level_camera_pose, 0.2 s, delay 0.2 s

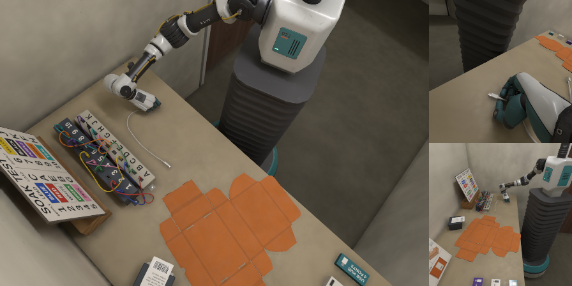R -159 1225 729, 12 94 30, 93 0 -37, 3, tips 18 34 106, 18 61 107, 6 44 74, -10 40 66, -21 39 59. Base. Camera 2041, 10 91 40, 99 -11 0
R460806432512594530593500463003t500500500i500500500m500500500r500500500l500500500 B500500500

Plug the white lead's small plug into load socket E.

R460807432512594530593500462000t499504501i500496501l500499499
